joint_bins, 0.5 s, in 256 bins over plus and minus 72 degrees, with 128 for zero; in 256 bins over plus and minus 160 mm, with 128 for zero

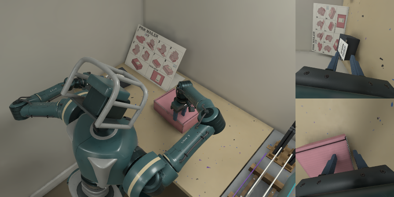R joints 110 6 -118 77 -61 72 -24, 483 1 92, -5 0 -100, -99 9 5, 51. L joints 105 133 -119 117 -46 21 23, 339 521 101, 93 -12 -34, -34 4 -94, 34. Torso joints 370. Base. Camera -221 -492 1089, 48 51 -71, 73 -68 1

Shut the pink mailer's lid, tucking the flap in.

127 128 127 127 127 127 128 119 128 127 128 128 128 128 128 79 128 128 128 128
